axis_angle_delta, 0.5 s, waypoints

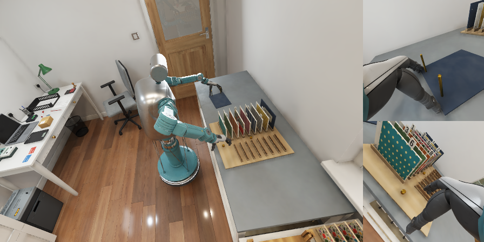R 322 -467 100, 0 0 -100, 100 0 0, 96, tips 15 -12 123, 21 106 124, 4 106 125. L 604 202 15, -2 -47 -88, -98 17 -7, 96, tips 15 12 123, 21 -106 124, 4 -106 125. Base. Camera 30 -1144 1076, 9 73 -68, 93 -30 -20

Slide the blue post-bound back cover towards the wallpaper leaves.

right position: 0.0 0.0 0.0
left position: -4.1 -8.6 -0.1; rotation: -0.01 -0.01 1.00 14.5; thumb: 0.0 0.0 0.0; middle: 0.0 0.0 0.0
base: 0.0 0.0 0.0
